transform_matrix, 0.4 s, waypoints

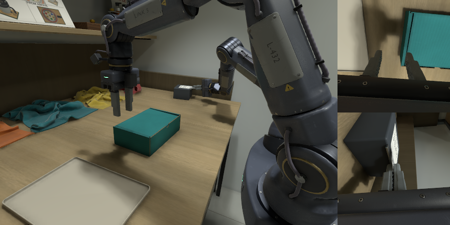R 598 -569 80, 96 -24 -17, 16 -3 99, 1. L 543 185 164, 0 0 -100, 1 -100 0, 44. Base. Camera 173 576 363, 44 -82 -36, -87 -49 4
right matrix: 0.240 0.163 0.957 0.598 0.971 -0.029 -0.238 -0.569 -0.011 0.986 -0.165 0.080; gripper: 0.001
left matrix: 1.000 0.014 0.000 0.543 0.014 -1.000 0.001 0.185 0.000 -0.001 -1.000 0.164; gripper: 0.044
base: 0.000 0.000 0.000

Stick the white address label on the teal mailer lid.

right matrix: 0.241 0.168 0.956 0.599 0.971 -0.042 -0.237 -0.569 0.000 0.985 -0.173 0.079; gripper: 0.000
